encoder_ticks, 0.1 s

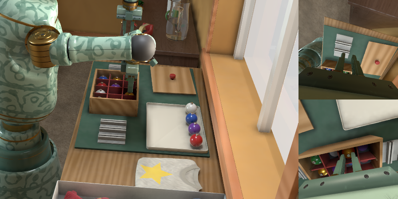R joints 111 22 -112 108 -111 83 76, 449 -66 846, -1 0 -100, -28 -96 0, 20. L joints 120 48 -105 104 -111 104 -85, 511 239 958, 0 0 -100, 96 -28 0, 20. Torso joints 239. Base. Camera -31 -1631 1768, 29 81 -51, 95 -29 9
3312,2296,777,3276,785,2993,2916,20,3418,2593,854,3227,786,3229,1079,20,239,0,0,2048

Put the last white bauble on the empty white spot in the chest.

3348,2309,792,3268,814,3020,2876,20,3418,2592,854,3227,786,3228,1079,20,239,0,0,2048
